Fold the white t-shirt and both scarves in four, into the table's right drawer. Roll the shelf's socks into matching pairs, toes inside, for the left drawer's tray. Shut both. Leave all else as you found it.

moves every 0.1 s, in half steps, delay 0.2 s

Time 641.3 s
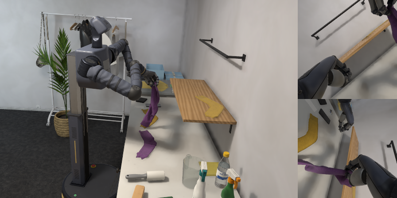C520 R518640696558576471545500589000t514550620i522556625m503556625r487551622l473553609e485627618 L521661759560580489422561516000t514457623i522448626m504450625r487449622l473447609e448588829

R503520486 L510494505
R504520484 L510492503
R502518484 L510492503
R502520484 L512492503
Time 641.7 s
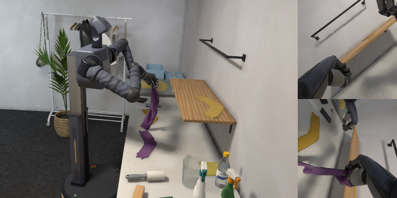C520 R518644692558576471545500589000t514550620i522556625m503556625r487551622l473553609e483629614 L524659759559580489422561516000t514457623i522448626m504450625r487449622l472447609e448587829

R504522482502502500500 L512492503
R504522480 L514490503
R502522480502502500500 L514488503
R502524480 L514486501
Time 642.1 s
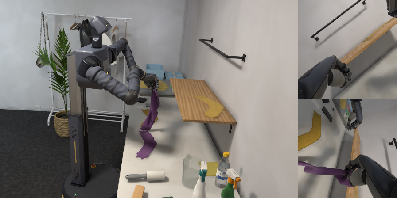C520 R518647687557577471546499589000t514550620i522556625m503556625r487551622l473553609e480631609 L526656758559580489422560516000t514457623i522448626m504450625r487449622l473447609e448587829

R504526478502502500500 L514484501
R504526478 L516486502
R504526478502500500500 L516486502
R504526478502500500500 L516484500
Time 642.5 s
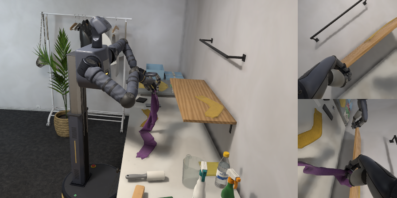C520 R519652682557577472547498588000t514550620i522556625m503556625r487551622l473553609e475634603 L530653756559580489422560516000t514457623i522448626m504450625r487449622l473447609e448588829

R502528476502502500500 L518482500
R502530476502502500500 L518482500
R504530476502502500500 L518482500
R505530474502502500500 L518482500
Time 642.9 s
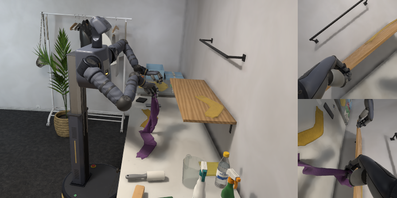C520 R519657677557577472547497588000t514550620i522556625m503556625r487551622l473553609e470636597 L534648754559580489422560516000t514457623i522448626m504450625r487449622l473447609e448590829

R503530474 L516484500
R502530476502500500500e441490426 L516486500
R502530476502502500500e441488428 L518484500
R503530474502502500500 L518484500
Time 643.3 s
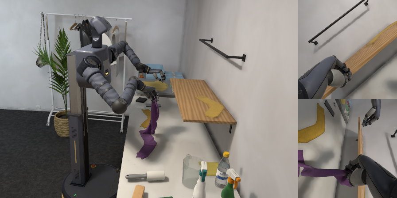C520 R519663671557578473548495588000t514550620i522556625m503556625r487551622l473553609e464638591 L538644752559580489422560516000t514457623i522448626m504450625r487449622l473447609e448595830

R503530474502502500500 L518488500
R502530476 L518488500
R502530476502502498500 L518490500e530582483
R503530474 L520490500
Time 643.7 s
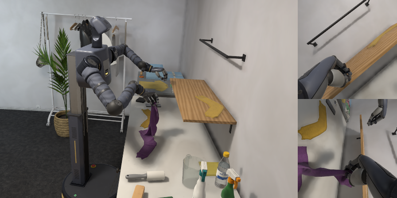C520 R519669664557578474549494587000t514550620i522556625m503556625r487551622l473553609e458638585 L543640749559580489422560516000t514457623i522448626m504450625r487449622l473447609e450602829

R502530476502500500500 L520492498
R502528476502500500500 L520494496498498500500
R500528476502502500500 L518496496
R500528476504504500500 L519496494
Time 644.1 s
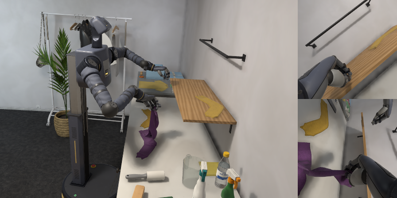C520 R519674659557578474549492587000t514550620i522556625m503556625r487551622l473553609e452639581 L547637746559580489422560516000t514457623i522448626m504450625r487449622l473447609e453609827

R500528478506504499500 L519498494
R498530478506504499500 L521498490
R498530476508504499500 L521498488
R498528476508506499500 L521498486
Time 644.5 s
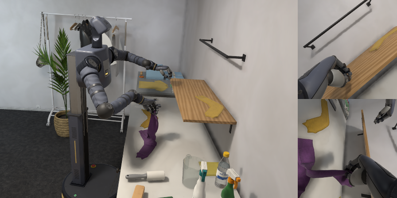C520 R519680653557579476551489585000t514550620i522556625m503556625r487551622l473553609e445640577 L551635743559580489422560515000t514457623i522448626m504450625r487449622l473447609e457617824

R496528476508506499500 L524500484500500500500
R496528478508504499500 L524500482
R496530478508504499500 L524500482
R496530476508506499500 L524500480
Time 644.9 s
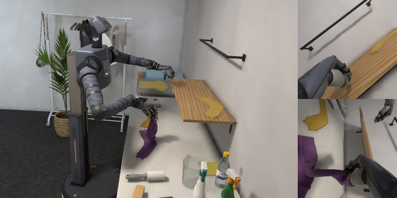C520 R518686647557579479554483582000t514550620i522556625m503556625r487551622l473553609e438641574 L556633738559580489422560516000t514457623i522448626m504450625r487449622l473447609e463623820

R494530475508506499500 L524500478
R494528477508506499500 L524500480
R494528475508506499500 L524500480
R494528475508506501500 L522500480
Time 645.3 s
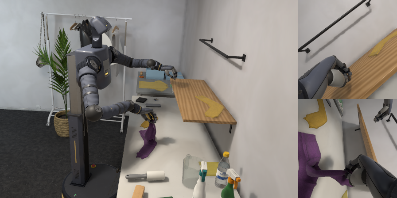C520 R516691641557580482557478579000t514550620i522556625m503556625r487551622l473553609e431642572 L561632733559580489422560516000t514457623i522448626m504450625r487449622l473447609e470629814

R494528477508506499500 L522500480
R494528477508506499500 L520502482
R494526477508506499500 L518504484
R496524480508506499500 L517502486
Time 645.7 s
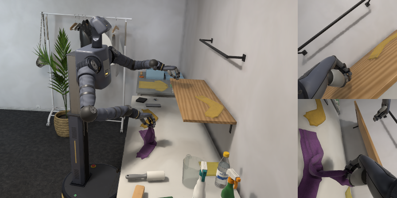C520 R515697636557581484560473575000t514550620i522556625m503556625r487551622l473553609e424642571 L565631727559580489422560516000t514457623i522448626m504450625r487449622l473447609e476632808

R494526479508506499500 L515502487
R494524479508506499500 L513502491
R496522480508506499500 L511504495
R496522482508506497500 L508504499
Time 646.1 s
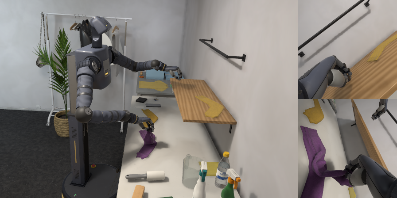C520 R513703630556582487563468571000t514550620i522556625m503556625r487551622l473553609e417644571 L568630723559580489422560515000t514457623i522448626m504450625r487449622l473447609e479634804

R496522482510506497500 L506506501
R496520483512506499500 L504506502
R496520483512508499500
R496520483512510497500 L502504504
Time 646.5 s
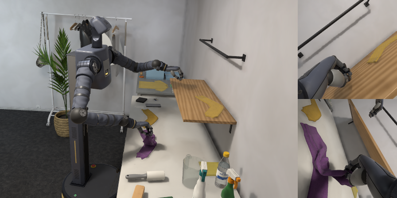C520 R511707626557582491565462566000t514550620i522556625m503556625r487551622l473553609e410647573 L569630722559580489422560515000t514457623i522448626m504450625r487449622l473447609e480634802

R494520483514510497500
R494520483514508497500
R494520483512508497500
R494520483512510499500
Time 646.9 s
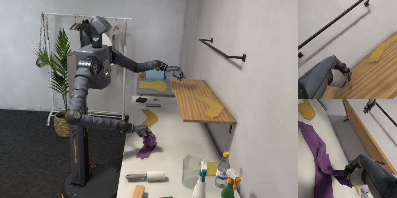C520 R509711621558582495569455557000t514550620i522556625m503556625r487551622l473553609e401653579 L569630722559580489422560515000t514457623i522448626m504450625r487449622l473447609e480634802

R494518483514510499500t505521488
R494518483514508497500
R492520483514508497500 Lt501496499
R491518485512510499500
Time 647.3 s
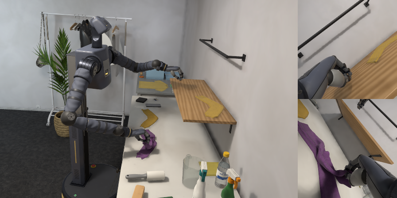C520 R507715617559581500571448548000t514550620i522556625m503556625r487551622l473553609e393658586 L569630722559580489422560515000t514457623i522448626m504450625r487449622l473447609e480634802

R491518485512510499500
R491518485514508499500e476516536
R489518485514508497500e481516534
R489518485514508499500e485512529
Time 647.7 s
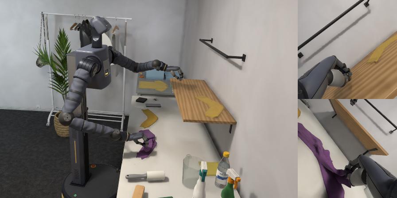C520 R505719613560580504573443537000t514550620i522556625m503556625r487551622l473553609e388662594 L569630722559580489422560515000t515457624i522448626m504450625r487449622l473447609e480634802

R489518485512510499500e490512523
R489516487512510499500e492510519
R489516487514508497500 Lt500497499
R489516487514508497500
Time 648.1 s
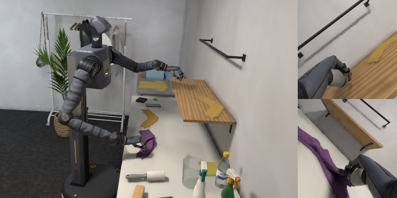C520 R502723609561579508575439527000t514550620i522556625m503556625r487551622l473553609e385665601 L569630722559580489422560515000t515457624i522448626m504450625r487449622l473447609e480634802

R489516489512508499500
R494510495
R498504498502502500500
hold
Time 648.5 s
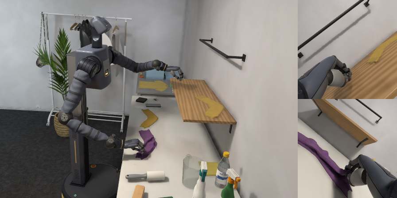C520 R500726606563577513575436516000t514550620i522556625m503556625r487551622l473553609e384667605 L569630722559580489422560515000t514457624i522448626m504450625r487449622l473447609e480634802

hold
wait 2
R502500504 L501506506
L503508506
R500500504
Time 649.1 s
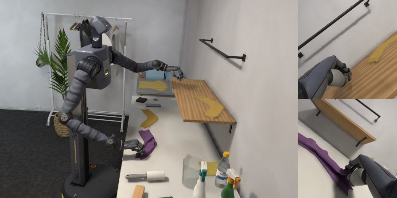C520 R500726606563577513575436515000t514550620i522556625m503556625r487551622l473553609e384667605 L569630722559580489422560515000t514457624i522448626m504450625r487449622l473447609e480634802

hold
L502506504500502500500
hold
Rt505518490i497484493m501492496
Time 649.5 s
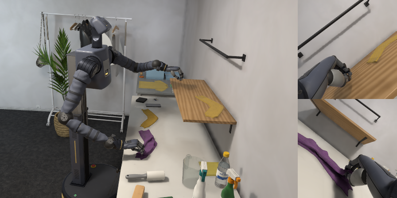C520 R500725606563577513575436515000t514550620i522556625m503556625r487551622l473553609e383667605 L570630722559580488422560516000t514457624i522448626m504450625r487449622l473447609e480634803

R502500504t503506497i498490497m501496498r500503500l500503500
Rt502490503i499500500m501502500r500508500l499508500
Rt502484504i500503500m501504500r500509500l500508500
R500500504t502482505i499504500m501504500l500506500
Rt501486503
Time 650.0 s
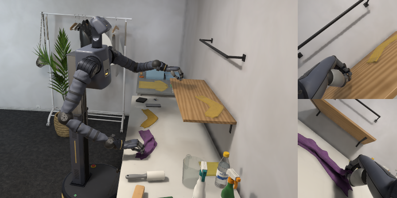C520 R500725606563577513575436515000t514546621i522557625m504557625r487556622l472558609e383667605 L570630722559580488422560516000t514457624i522448626m504450625r487449622l473447609e480634803

Rt500493501i500504500m500503500r500503500l500504500
Rt500498500
R502500504
Rt500501499
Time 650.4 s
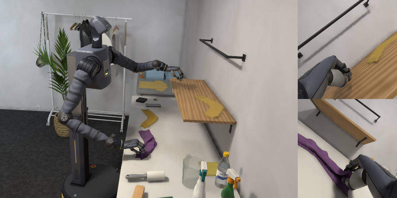C520 R500725606563577513575436515016t515530625i521561625m504561625r487561622l473563609e383666605 L570630722559580488422560516000t514457624i522448626m504450625r487449622l473447609e480634803

Rt500498499i500502500m500503500r500503500l500503500
R500500504t500498500
hold
hold
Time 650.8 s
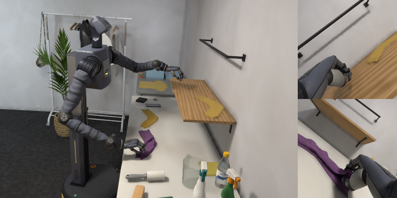C520 R500725606563577513575436515018t515530624i521563625m504563625r487564622l473566609e383666605 L570630722559580488422560516000t514457624i522448626m504450625r487449622l473447609e480634803

Rt500497500i500503500m500503500r500503500l500503500
R498500504500500502500
R494500503500500504500t500495500i500505500m500505500r500505500l500505500
R492500503499500506500
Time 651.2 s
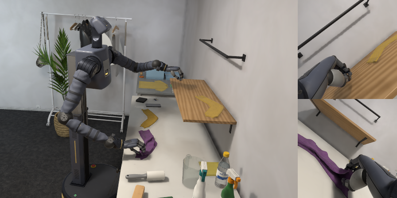C520 R500725607563577513575436515023t515527624i521566625m504566625r487567622l473569609e383666604 L570630722559580488422560516000t514457624i522448626m504450625r487449622l473447609e480634803

R489498505497500506500t500495500i500505500m500505500r500505500l500505500
R487498505498500504500
R485498505500500504500t500495500i500505500m500505500r500505500l500505500
R487498505499500506500
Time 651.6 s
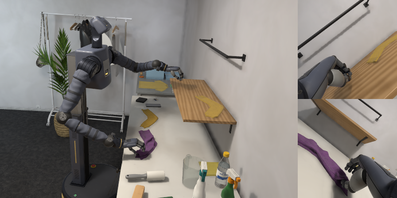C520 R498724607560579512578439516034t515523624i521571625m504571625r487572622l473574610e381664602 L570630722559580488422560516000t514457624i522448626m504450625r487449622l473447609e480634803

R491496505497498506500t500496500i500504500m500503500r500503500l500503500 Lt500498499
R496494504497498506500t500498500r500502500
R496488504499500506500
R498478504499500506500 Lt500497499
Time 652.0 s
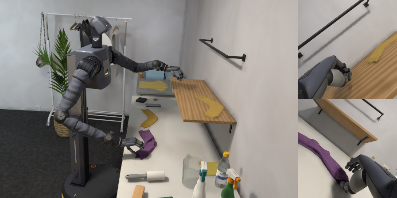C520 R495723607557581512580442517043t515518624i521576625m504576625r487576622l473578610e379661598 L570630722559580488422560516000t514457624i522448626m504450625r487449622l473447609e480634803

R500470504497500508500
R502464502497500508500
R502462504t500503500i500499500r500498500l500498500
R506460505500500502500t501511499i500496500m500498500 Li500502499
